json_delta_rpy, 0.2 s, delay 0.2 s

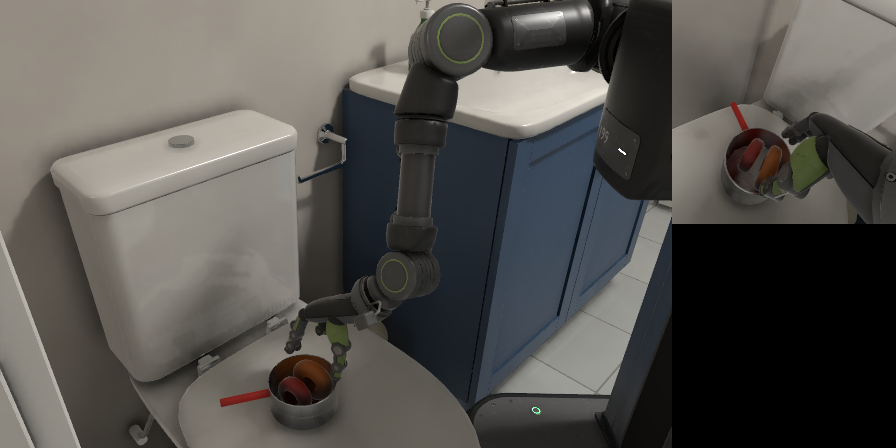R 496 19 79, 21 21 -96, 80 -60 4, 69, tips 16 6 114, 26 90 112, 6 92 115, -12 48 55, -26 45 51. Camera 434 637 674, 4 -86 -50, -100 -4 -1

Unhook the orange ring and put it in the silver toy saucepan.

{"arm": {"grip": 1.00, "ring": {"ring_x": 0.0, "ring_y": -0.3, "ring_z": 2.6}}}
